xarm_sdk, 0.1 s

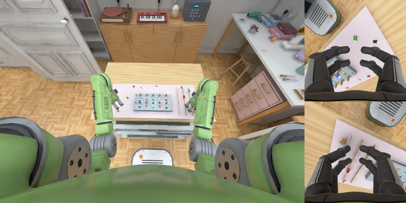R 438 -271 87, 1 1 -100, -41 91 0, 21, tips 18 -18 147, 18 18 147, -18 18 146, -18 -18 147. L 449 263 103, 2 -1 -100, 68 73 0, 23, tips 18 19 131, 18 -20 131, -18 -20 131, -18 20 131. Base. Camera 97 1 785, 48 1 -87, 2 -100 0
right.set_servo_cartesian([438.5, -271.2, 87.0, 179.7, 1.0, -155.5])
right.set_gripper_position(139)
right.move_thumb(18.4, -18.4, 146.6)
right.move_index(18.4, 18.2, 146.6)
right.move_middle(-18.4, 17.9, 146.4)
right.move_ring(-18.4, -18.3, 146.5)
left.set_servo_cartesian([448.7, 262.5, 103.5, 179.7, 1.4, 137.1])
left.set_gripper_position(156)
left.move_thumb(18.5, 19.3, 130.6)
left.move_index(18.4, -19.9, 130.7)
left.move_middle(-18.4, -19.6, 130.6)
left.move_ring(-18.4, 19.7, 130.7)
base.move(0.0, 0.0, 0.0)

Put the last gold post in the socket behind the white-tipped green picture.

right.set_servo_cartesian([426.4, -319.7, 79.4, 179.9, 0.3, -148.5])
right.set_gripper_position(140)
right.move_thumb(18.4, -18.5, 146.5)
right.move_index(18.4, 18.3, 146.5)
right.move_middle(-18.4, 17.1, 146.9)
right.move_ring(-18.4, -18.4, 146.4)
left.set_servo_cartesian([447.7, 261.1, 104.2, 179.8, 1.4, 135.7])
left.set_gripper_position(157)
left.move_thumb(18.5, 20.0, 130.9)
left.move_index(18.4, -20.0, 130.6)
left.move_middle(-18.4, -19.5, 130.7)
left.move_ring(-18.4, 20.0, 130.8)
base.move(0.0, 0.3, 0.0)
